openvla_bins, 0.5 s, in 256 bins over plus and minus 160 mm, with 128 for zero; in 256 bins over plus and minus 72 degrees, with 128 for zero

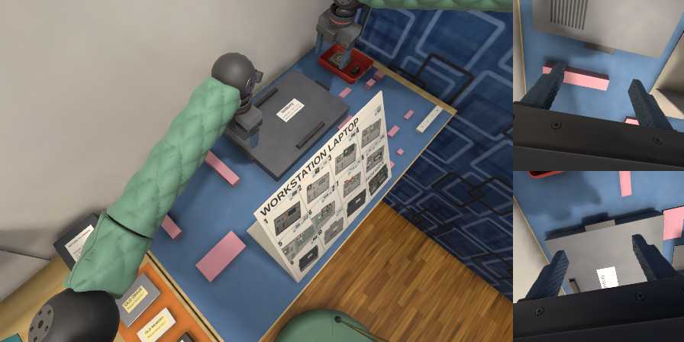R 224 -347 859, 2 43 90, 72 62 -31, 80. L -39 -100 751, 3 42 91, 71 63 -31, 80. Base. Camera 793, -2 -42 -90

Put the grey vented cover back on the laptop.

128 126 126 128 128 128 186 128 126 126 128 128 128 186 128 128 128
